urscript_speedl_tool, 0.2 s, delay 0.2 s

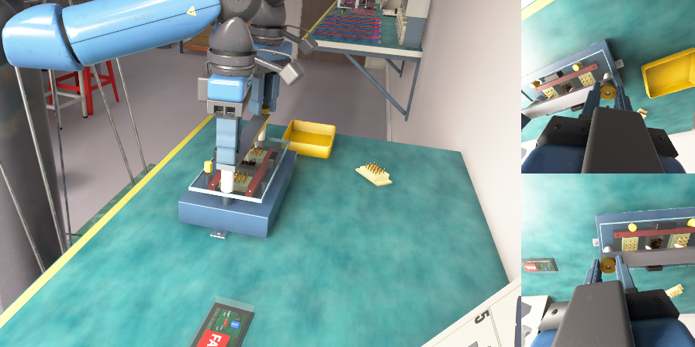R -30 292 644, 0 100 0, 12 0 99, 29. L 23 291 862, 0 100 0, 72 0 69, 28. Base. Camera 425, 3 45 89, 100 -6 0

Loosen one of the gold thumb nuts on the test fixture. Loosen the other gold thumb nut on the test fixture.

speedl(in_tool([0.000, 0.000, 0.000, 0.00, 0.00, 0.00]), a=5) # right
rq_move(139) # right
speedl(in_tool([0.000, 0.000, 0.000, 0.00, 0.00, 0.00]), a=5) # left
rq_move(140) # left
set_base([0.000, 0.000, 0.00])
